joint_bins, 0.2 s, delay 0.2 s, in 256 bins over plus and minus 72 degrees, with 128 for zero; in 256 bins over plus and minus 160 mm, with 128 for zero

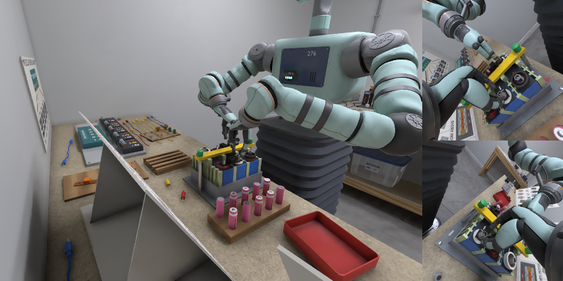R joints 39 36 -39 114 99 -92 2, 366 -52 135, -1 0 -100, 2 100 0, 14, tips 13 21 104, 13 58 105, 5 37 62. L joints 45 35 -41 101 104 -90 -9, 417 53 135, 0 0 -100, 2 100 0, 14, tips 13 -20 104, 13 -58 105, 5 -36 62. Torso joints 351. Base. Camera 822 482 378, -54 -77 -34, -82 57 2

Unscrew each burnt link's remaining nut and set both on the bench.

127 128 128 128 126 129 129 23 128 127 128 128 127 128 128 129 127 128 127 128 126 129 128 124 22 128 128 128 127 128 128 128 128 128 128 128 128 128
